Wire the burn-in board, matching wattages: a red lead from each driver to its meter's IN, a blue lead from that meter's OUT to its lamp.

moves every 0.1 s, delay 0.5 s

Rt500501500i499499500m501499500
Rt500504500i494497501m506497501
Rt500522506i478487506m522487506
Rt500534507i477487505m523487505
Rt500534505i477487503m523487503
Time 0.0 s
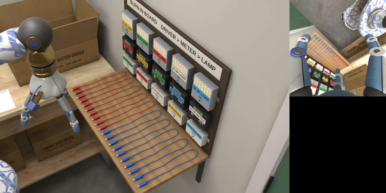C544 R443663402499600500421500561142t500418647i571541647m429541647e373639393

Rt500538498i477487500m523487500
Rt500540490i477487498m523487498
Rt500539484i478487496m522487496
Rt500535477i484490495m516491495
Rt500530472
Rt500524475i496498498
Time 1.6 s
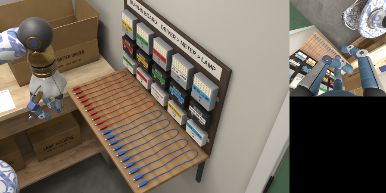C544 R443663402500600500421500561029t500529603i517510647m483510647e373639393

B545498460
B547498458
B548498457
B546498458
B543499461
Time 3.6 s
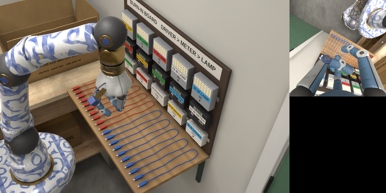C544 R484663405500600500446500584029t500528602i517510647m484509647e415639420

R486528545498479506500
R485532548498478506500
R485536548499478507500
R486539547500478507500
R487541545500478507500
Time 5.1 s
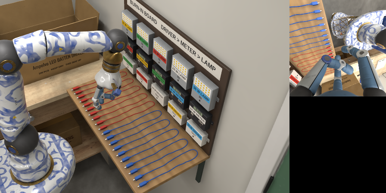C544 R467707457477596484403478511029t500528602i517510647m484509647e409638431

R496543515505482509500
R499533508504486507500
R500522504503490505500
R500511501502495502500
R500504500
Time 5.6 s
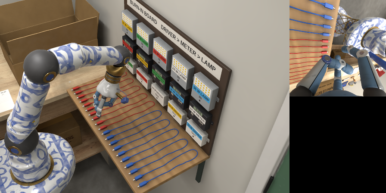C544 R461732472468592479410464477029t500528602i517510647m484509647e434645429

R500500500501500500500
hold
hold
hold
hold
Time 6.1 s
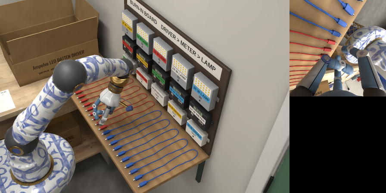C544 R460750478462589475425454452029t500528602i517510647m484509647e449654432

R505510502500499500500
R510520504
R510524504500499500500
R507520502
R503515501
R502510501
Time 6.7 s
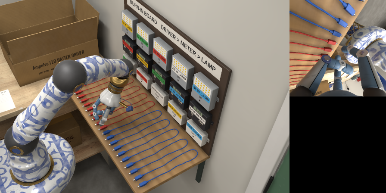C544 R460750478462589476425455452029t500528602i517510647m484509647e449654432

R500505500
R500502500
Ri500499500m499499500
Ri499498500
Ri499497500m498498500
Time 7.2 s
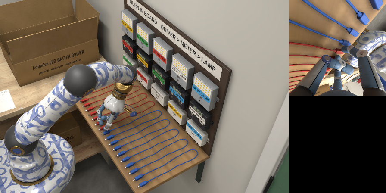C544 R463760479462589475426454451029t500528602i517510647m484509647e456660434

R500500500i499496500
R500498500i500495500m498497500
Rm499497501
Ri501501499m501501500
Ri501505500
hold
Ri493497500m507497500
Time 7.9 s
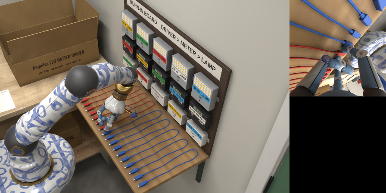C544 R464761479462589475426454451029t500528602i516510647m483510646e457660434

Ri488492493m513493493
Ri487491493m513493493
Ri487492492m513493492
Ri486495492m515496492
Ri486497492m516499492
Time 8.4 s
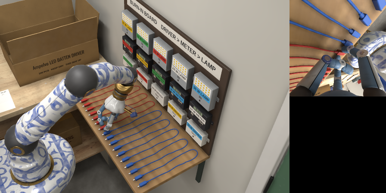C544 R464760479462589475426455451029t500528602i517510646m483509647e457660434

Rt500500498
Rt500499498
hold
hold
R500493499499501499500
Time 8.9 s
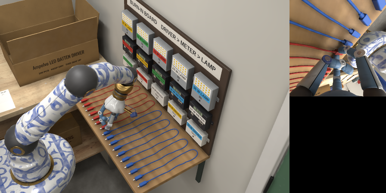C544 R464760479462589475426455451019t500528602i512503644m489502644e457660434

R502485498499504497500
R509475494498512493500
R517469489496522488500
R526469484495534483500
R532473480495543480500
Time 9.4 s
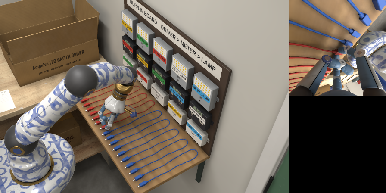C544 R464760479462589475426455451018t500527600i512503643m489502643e457660434

R536478477496547480500
R538483476498549481500
R540487476501550482500
R541490476503550483500
R542493476505550485500
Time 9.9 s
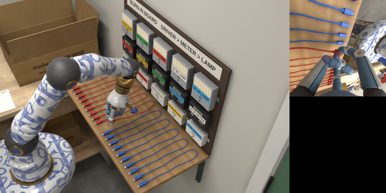C544 R471748476471594481408467479018t500527600i512503643m489502643e445651431

R542495477508550486500
R543497478510550487500
R543499478513550489500
R544502479516550491500
R544505480518549492500
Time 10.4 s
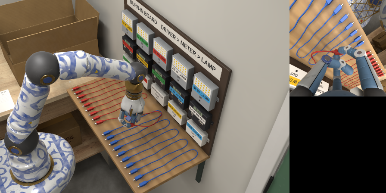C544 R491740464493600496421497561018t500527600i512503643m489502643e433644428

R545507483520548493500
R544509486522547495500
R540512491522542496500
R534513496520535497500
R523512500516525498500
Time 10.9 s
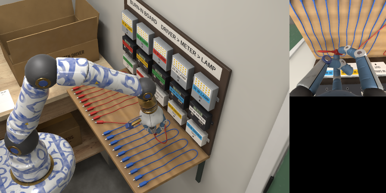C544 R517739452519597513508485599018t500527600i512503643m489502643e433644425

R513509503511516499500
R505505503
R501502502502502499500
hold
hold
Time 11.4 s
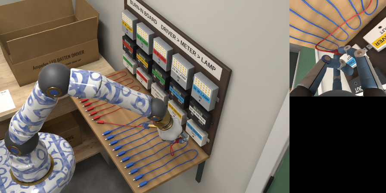C544 R538744448539589525568454558018t500527600i512503643m489502643e442649421

hold
hold
hold
R500500501
hold
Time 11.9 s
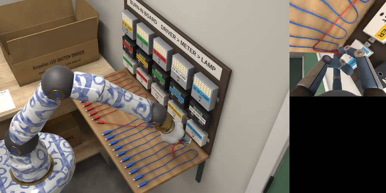C544 R540746448543586527573449547018t500527600i512503643m489502643e444650420

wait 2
R506500504499502501500
R512501507499503502500
R513501507499503502500
R509501505
R507500505
R508500505498500499500
R507501505493500496500
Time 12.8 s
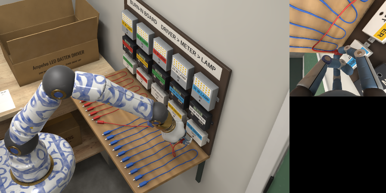C544 R541746449542587527573450546018t500527600i512503643m489502643e445651421

R506500506490500493500
R505500505497501498500
R505501502508501505500
R506502499515500509500
R505501499515499509500
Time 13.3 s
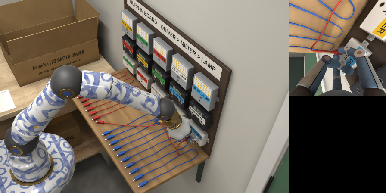C544 R546747452542588523575452546018t500527600i512502643m490502643e449653425

R503500501504500502500
R501500503493500495500
R500500504492500494500
hold
hold
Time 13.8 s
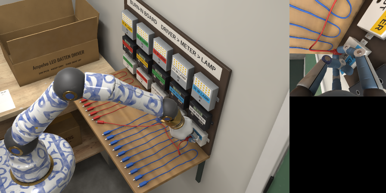C544 R548747453538588529577453542017t500527600i512499642m490499642e451655425

hold
Rt500501501i504503499m496504500
Ri506503499m494504499
Rt500501502i506504499m494504499
Rt500500501i506504499m494503499
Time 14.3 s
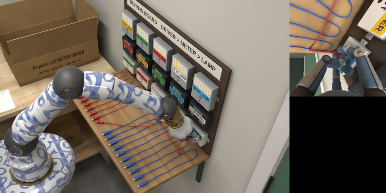C544 R548746453542588524575452545017t500527600i512499642m490499642e451655425

Rt500499498i504506503m494506503
Ri499505503m499505504
Ri495503502m503503503
Ri491502501m503502502
Ri490503501m501501502
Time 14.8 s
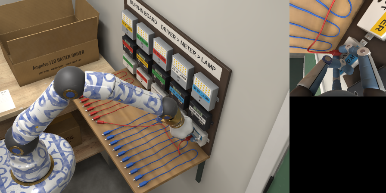C544 R549747454542588524575452545025t500528602i518502640m485502641e451655426

Rt500500501i490503501
Ri494504501
Rt500501501i501505503
R501499499500500501500t500501502i509506504
R498495498500501502500i513505504
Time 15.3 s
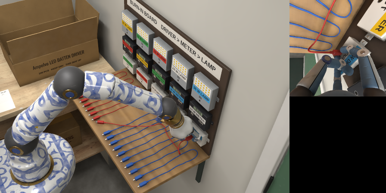C544 R548747454542588525575452545025t500527599i514507643m484508645e451655425

R494491496502503504500i512502501
R490487496508515507500i510500499
R490485495514530509500i501498498
R489487495520543511500i495499499m500501500
R488490495523550513500i493500500
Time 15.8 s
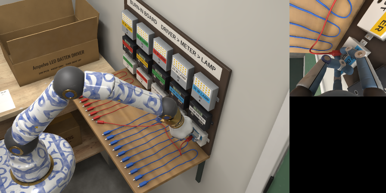C544 R548746453541588525575452545026t500528601i512509646m483509646e451655425

R489494495525552514500i495500500
R492496496526553514500
R496497498527553514500
R498499499527553514500
R501500500527553515500i499500500
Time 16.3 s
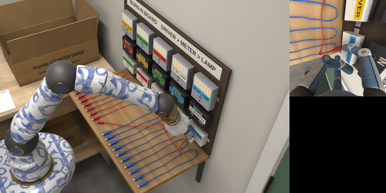C544 R543740451540588526592461493031t500528602i521510647m483509646e445651427

R502501501527553515500
R504503502528552515500
R506505502528551515500e505503505
R507509502527549515500
R507512502525546513500
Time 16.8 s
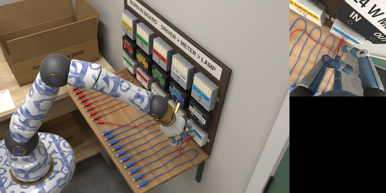C544 R540738450542586527547505412029t500529602i517510647m483510646e441648431

R506514503520537511500
R506514503515527508500
R504509502508515504500
R501504500503506501500
hold
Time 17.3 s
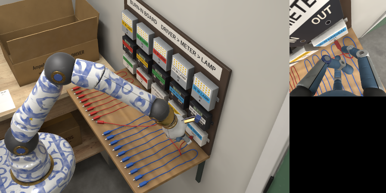C544 R543741450544585529463547420029t500529602i516510646m483510646e443650435

R500499500
hold
R501499500
R501499499
R501499499
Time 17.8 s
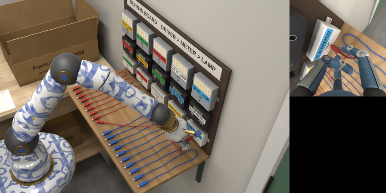C544 R545746452546584529429554455029t500528602i516510646m483510646e446652438

hold
hold
hold
hold
hold
